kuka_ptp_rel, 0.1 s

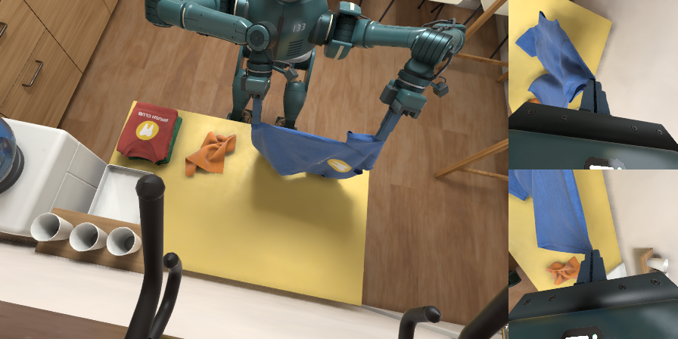R joints 126 19 -91 94 -89 83 -11, 497 -4 1105, 60 11 -79, 80 -7 60, 2. L joints 144 54 -105 88 103 -87 -54, 508 313 1182, 60 -7 -80, 80 6 60, 2. Torso joints 261. Base. Camera 886 29 1796, -33 -1 -94, -21 98 6

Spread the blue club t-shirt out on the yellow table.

R: PTP_REL {A1 -1.09, A2 -0.33, A3 -0.65, A4 -1.28, A5 -1.28, A6 -1.19, A7 -0.53}
R: GRIP(3.6)
L: PTP_REL {A1 -1.51, A2 -0.52, A3 -0.21, A4 -0.63, A5 -1.30, A6 1.91, A7 0.19}
L: GRIP(1.8)
